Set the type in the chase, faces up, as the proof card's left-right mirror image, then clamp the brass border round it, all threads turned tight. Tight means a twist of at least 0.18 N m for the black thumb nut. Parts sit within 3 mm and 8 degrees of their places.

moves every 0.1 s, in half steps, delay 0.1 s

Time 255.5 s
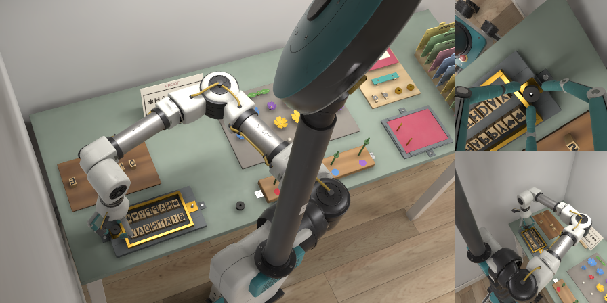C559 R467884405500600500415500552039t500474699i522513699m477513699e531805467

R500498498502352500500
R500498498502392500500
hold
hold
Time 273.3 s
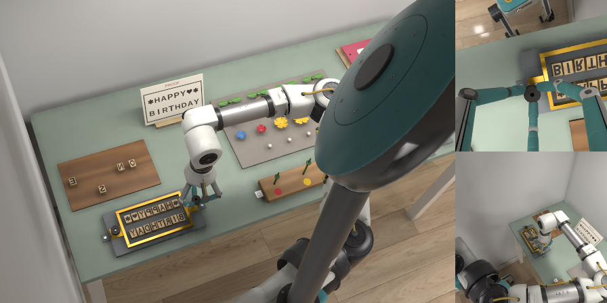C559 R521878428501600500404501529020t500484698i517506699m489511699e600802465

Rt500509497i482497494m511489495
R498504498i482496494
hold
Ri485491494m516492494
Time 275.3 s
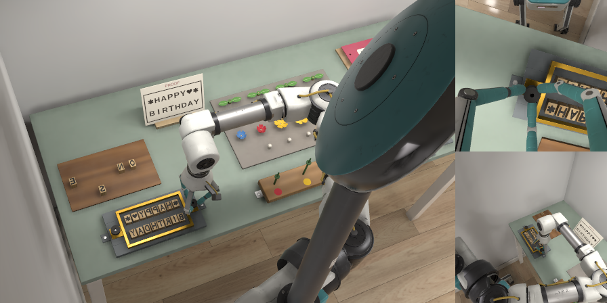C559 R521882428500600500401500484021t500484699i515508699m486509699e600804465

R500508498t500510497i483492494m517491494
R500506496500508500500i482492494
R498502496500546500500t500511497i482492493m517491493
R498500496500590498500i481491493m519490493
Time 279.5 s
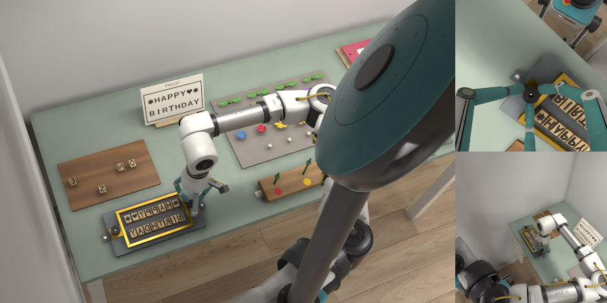C559 R520884428500600500423500436024t500482699i515511699m482507699e600808465

R500494498500364500500t500498500i502501500m499502500
R500494496500354500500t500494500i506503500m495505500e504492500
R500492496500352500500t500494500i506502500
R500494498500350500500m497503500
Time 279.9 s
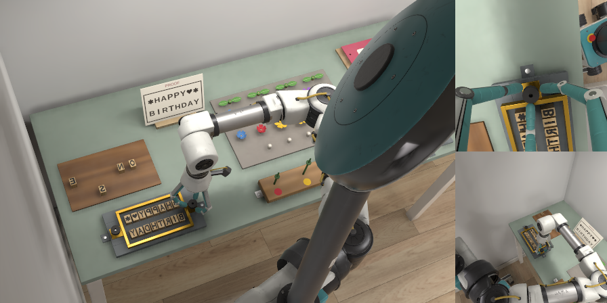C559 R520883428500600500491500400036t500476699i520513699m478512699e600807465

R500496498500350500500t500498501
R500496498500350500500i501500500
R500496498500350500500e506496501
R500496496500350500500
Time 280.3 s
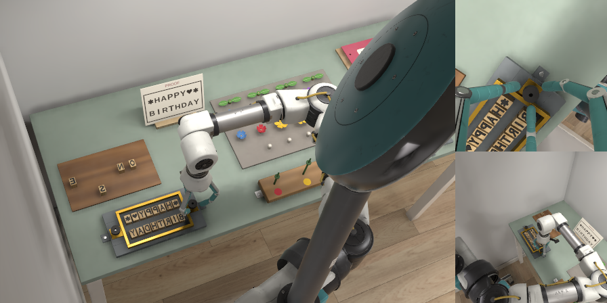C559 R520883428501600500568499427039t500474700i522513699m477513699e600806465

R500498496500350500500
R500498496500350500500
R500498498500350500500e508496501
R500498498498350500500
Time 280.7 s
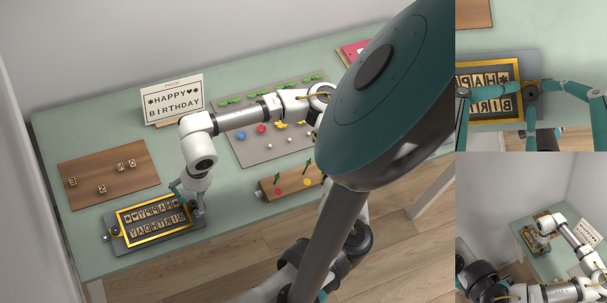C559 R520883428500600500600500502039t500474700i522513699m477513699e600806465

R500498498498350500500
R500498498500350500500
R500498498500350500500e504496500
R500496498500350500500
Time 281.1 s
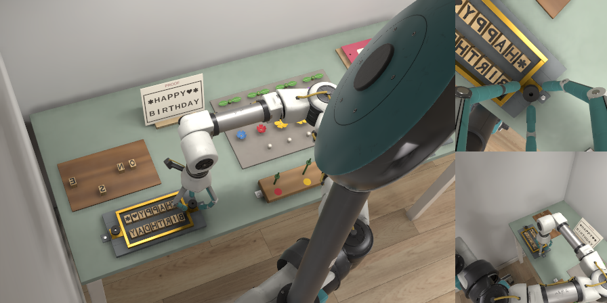C559 R520883428500600500565500576039t500474700i522513699m477513699e600806465

R500496496500350500500
R500498496500350500500
R500500498500350500500
R500502498500350500500e508498501
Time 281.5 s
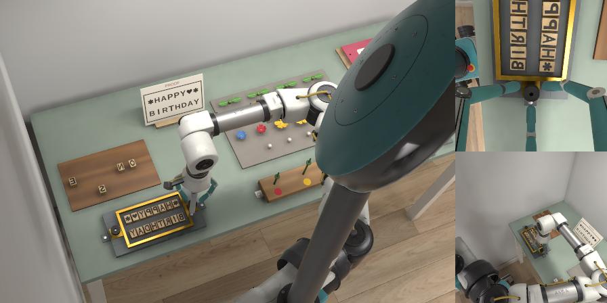C559 R520883428500600500487500599039t500474700i522513699m477513699e600805465

R500502498500350500500
R500500496500350500500
R500498496500350500500
R500498496500350498500
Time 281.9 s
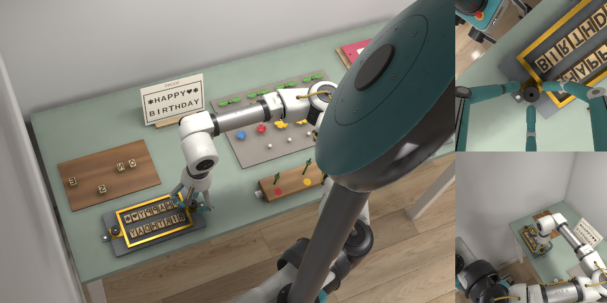C559 R520883428500600500417500556039t500474700i522513699m477513699e600805465

R500498498500350498500e504496502
R498498498500376500500
R498498498500420500500
hold
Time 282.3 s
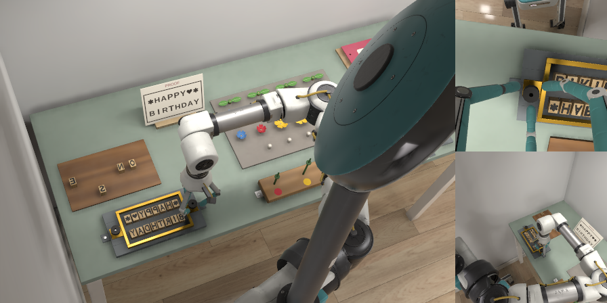C559 R520883428500600500401500488039t500474700i522513699m477513699e600804466

hold
hold
hold
R502498498500502500500t500503500i498499500m502499500
Rt500506500i496498500m504498500
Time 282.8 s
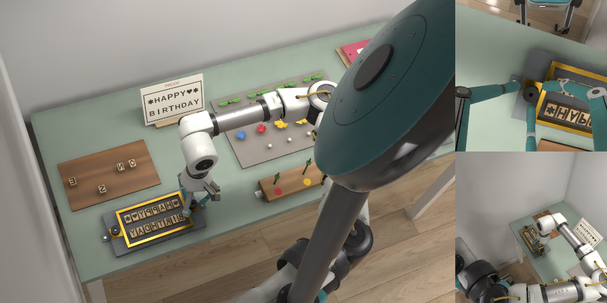C559 R520883428500600500402500483039t500474700i522513699m477513699e600804466

R500498498500504500500i496498500m504498500
R500498496t500506500i496497500m504498500
Rt500506500i496497500m504498500
R500498496500502500500t500506500i496498500m504498500
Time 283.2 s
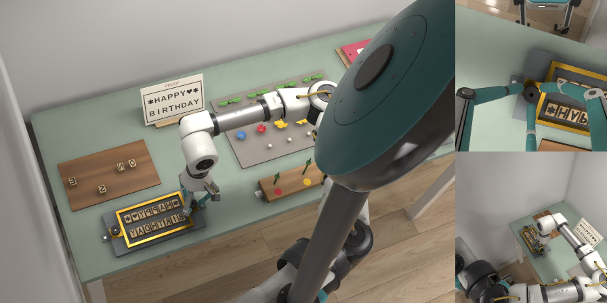C559 R520883428500600500401500484026t500482700i517510699m483510699e600804466

R500498498500504500500t500500499i496498500m504498500
R500498498500510500500t500504498i497498499m503498499
R500498498500546500500t500511496i490493496m510493496
R500498498500586500500t500517495i482489493m517489493
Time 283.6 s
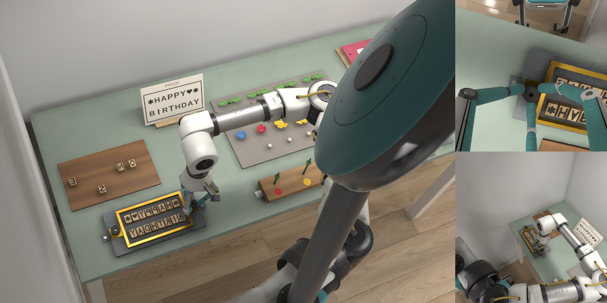C559 R520883428500600500401500488022t500483699i516509700m485509700e600805466

R500498496500622500500t500518494i479488492m519487492
R500498496502638500500e502500500
R500498496502646500500t500512497i486492495m512490495
R500498498502648500500
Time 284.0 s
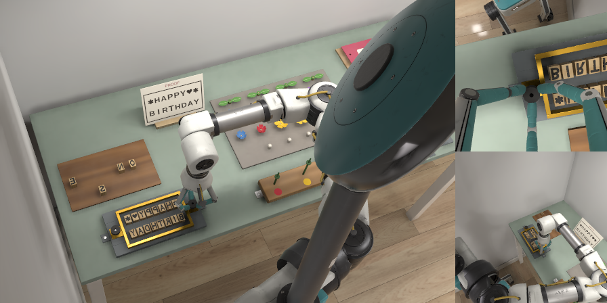C559 R520883428500600500414500550020t500485699i515509699m486510699e600805465

R500498498500650500500
R500498498500650500500t500512496m512489495e504502500
R500498498500650500500
R500498498502650500500
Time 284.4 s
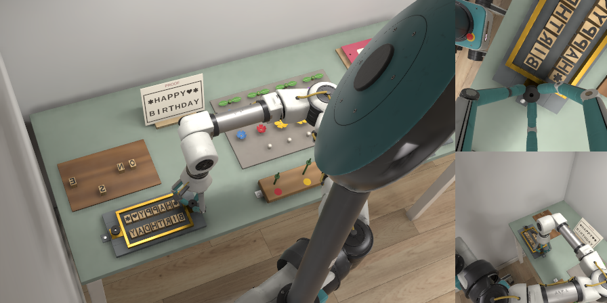C559 R520883428500600500480500598020t500484699i515509699m486510699e600805465

R500498498502650500500
R500498498502650500500e504502500
R500498498500650500500
R500498498500650500500
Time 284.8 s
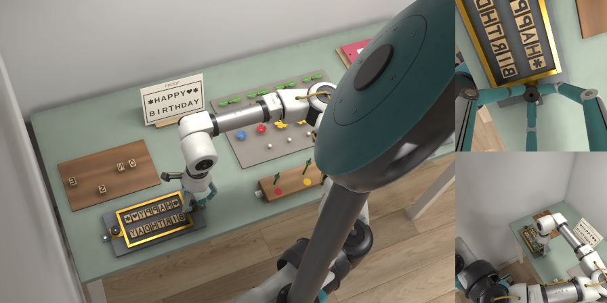C559 R520883428500600500559500581020t500484699i515509699m486509699e600806465

R500498498500650500500
R502498498502650500500e506500501
R502498498502650500500
R502498496502650500500m511489495
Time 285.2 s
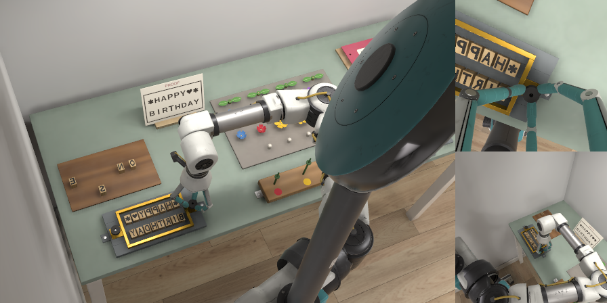C559 R520883428500600500600500510020t500484699i515509699m486509699e600806465

R500498496500652500500
R500498496500652500500e504502500
R500498496500650500500
R500498496500650500500
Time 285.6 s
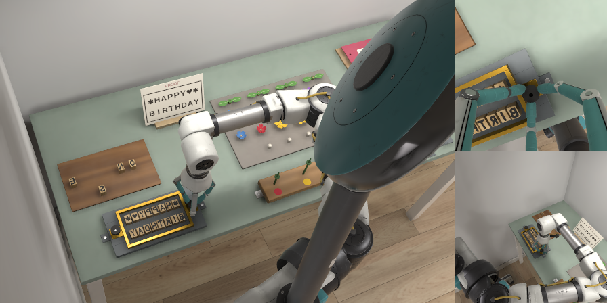C559 R520883428500600500573500432020t500484699i515509699m485509699e600807465

R500498496500650500500
R500498498500650500500t500514495i486491494m512489494
R500498498500650498500t500513496i487492495m511489495e502502500
R500498498500650498500
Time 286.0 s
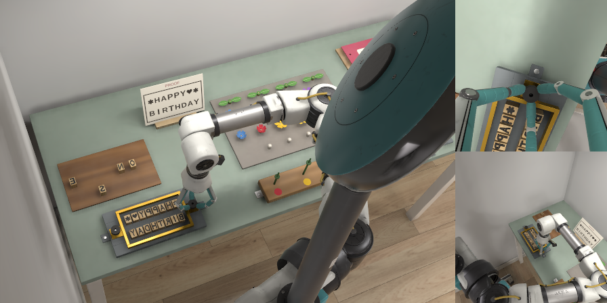C559 R520883428500600500498500400020t500484699i515509699m485509699e600808465

R500498496500650500500m512489495
R500498496502642500500
R500498498502604500500
hold
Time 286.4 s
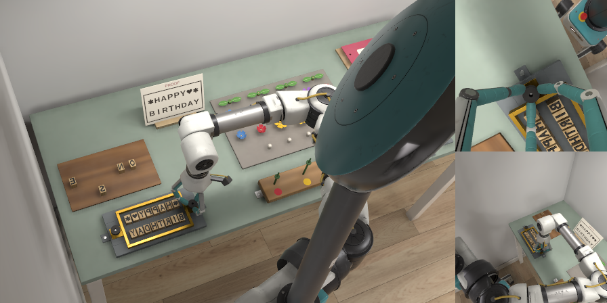C559 R520883428500600500426500433020t500484699i514509699m485509699e600808465

R500498498500524500500
hold
Ri487490495
hold
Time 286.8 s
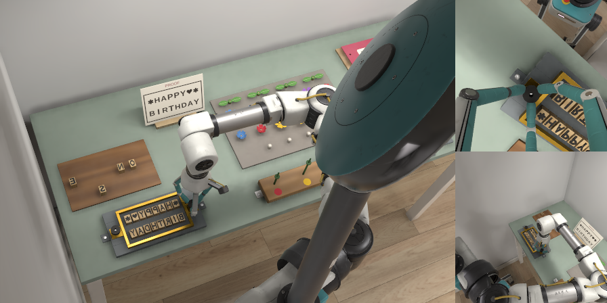C559 R520883428500600500416500447020t500484699i515509699m485509699e600808465

R500498498500498500500t500506499i493495498m506494498
Rt500501500i500501500m500500501
R500498498500474500500t500499500i501501500m499500500
R500498498500430500500t500499500i501501500m499501500e506494501
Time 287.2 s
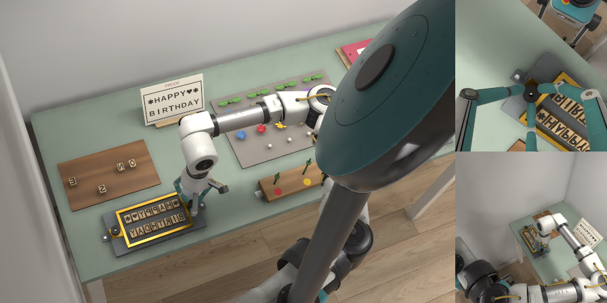C559 R520883428500600500417500444024t500483700i516510700m484510700e600808465

R500498496500390500500t500498499i501500499m498501499
R500496496500364500500t500497500i502501500
R500494496500354500500t500492500i506503500m494503500
R500492498500352500500e504492500
